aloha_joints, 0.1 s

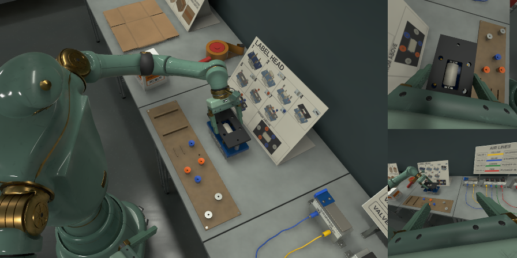R joints 13 69 33 125 -96 83 -37, 416 -321 1262, 64 65 -41, 73 -68 5, 110. L joints 53 40 -38 83 -131 92 -66, 579 233 963, 25 -49 -83, -89 -45 0, 94. Torso joints 356. Base. Camera 473 -530 2000, -2 58 -81, 100 3 0
[0.933, 0.703, -0.672, 1.453, -2.288, 1.612, -1.160, 0.85, 0.232, 1.202, 0.576, 2.184, -1.677, 1.445, -0.650, 1.00, 0.356, 0.000, 0.000, 0.000]

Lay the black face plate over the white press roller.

[0.911, 0.687, -0.645, 1.446, -2.313, 1.616, -1.176, 0.76, 0.236, 1.205, 0.576, 2.183, -1.675, 1.445, -0.649, 1.00, 0.355, 0.000, 0.000, 0.000]
